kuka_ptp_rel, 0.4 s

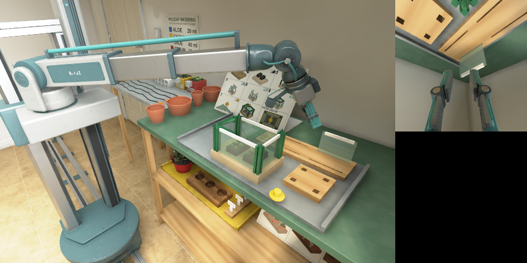R joints -35 94 190 192 6 -65 -11, 815 563 1012, 34 36 -87, -71 70 1, 29. Torso joints 656. Base. Camera 1058 -111 1343, -67 56 -49, 66 75 -4

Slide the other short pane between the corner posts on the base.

PTP_REL {A1 -3.62, A2 -0.54, A3 20.0, A4 20.0, A5 -12.78, A6 1.27, A7 22.43}
GRIP(31.0)
